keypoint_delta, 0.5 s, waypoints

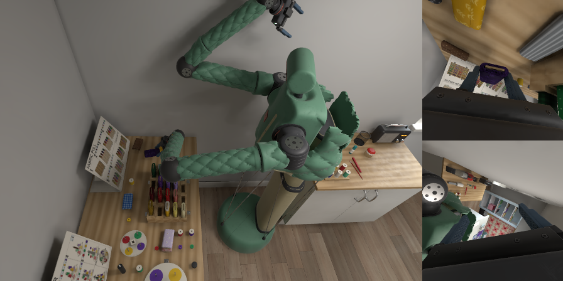R 462 498 1211, 84 52 16, 35 -74 58, 110. L -227 1363 1037, -66 75 -7, 26 14 -95, 55. Base. Camera 1462, 8 76 65, 99 -10 0

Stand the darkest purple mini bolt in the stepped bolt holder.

R499499498500501500500501499 L483421459519524548474471470 B500500500
